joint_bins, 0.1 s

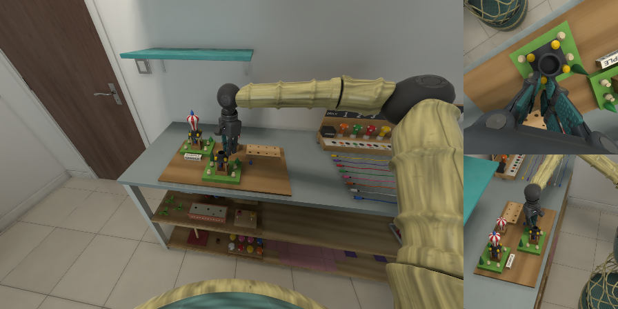R joints 113 27 76 103 109 83 -55, 693 17 139, 0 0 -100, 79 61 0, 12. Torso joints 514. Camera 136 1 554, 78 1 -62, 1 -100 0

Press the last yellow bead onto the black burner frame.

128 128 128 128 128 128 128 0 128
